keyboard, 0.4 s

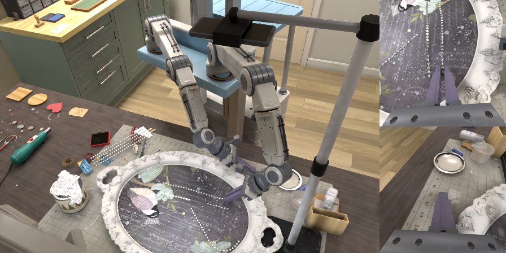R 194 955 754, 76 63 -14, -18 0 -98, 0. L 89 947 627, -58 79 19, 31 0 95, 7. Camera 972, -4 68 73, 100 5 0

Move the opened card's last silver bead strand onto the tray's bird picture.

L> z13
